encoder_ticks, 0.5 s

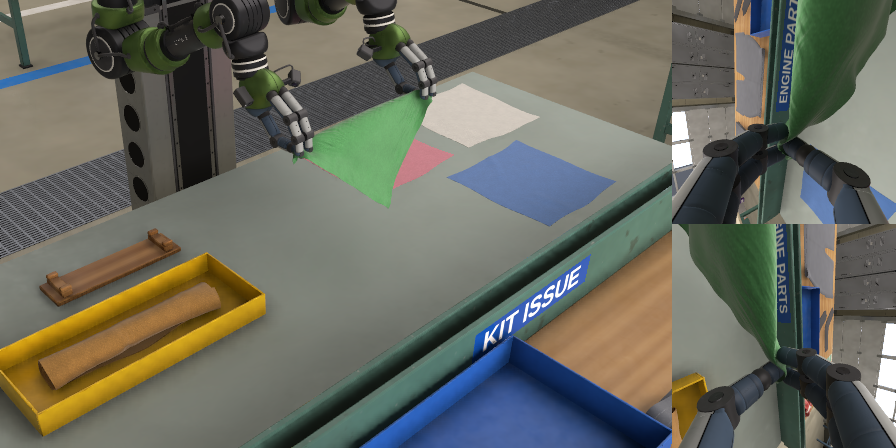R joints -7 -11 131 -1 -106 5, 504 -183 1089, 81 2 -59, 59 1 81, 0, tips 0 -7 146, 12 2 146, -12 4 148. L joints -18 -9 129 -5 -107 17, 506 131 1092, 81 1 -59, -59 0 -81, 0, tips 0 6 146, 12 -5 146, -12 -4 147. Torso joints 775. Base. Camera 1392 -1006 1724, -59 60 -54, 71 71 2
1970,1924,3536,2031,842,2105,0,0,-7,146,12,2,146,-12,4,148,1838,1950,3516,1989,831,2242,0,0,6,146,12,-5,146,-12,-4,147,775,0,0,2048

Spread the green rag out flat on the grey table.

1972,1935,3521,2032,843,2103,0,0,27,123,12,-22,132,-12,-24,131,1845,1960,3501,1992,834,2237,0,0,-27,123,12,20,131,-12,23,131,775,-100,-21,2047
